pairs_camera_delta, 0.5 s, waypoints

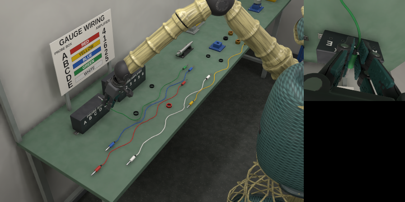R -208 11 1631, -38 62 69, -54 45 -71, 12. Base. Camera 1226, 0 -76 -65

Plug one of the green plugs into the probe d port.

position x=+16 y=+53 z=+59 rotation rx=-6.3 ry=+12.4 rz=-15.2 grip=-12 | base forward=+0 left=+0 turn_left=+0.0
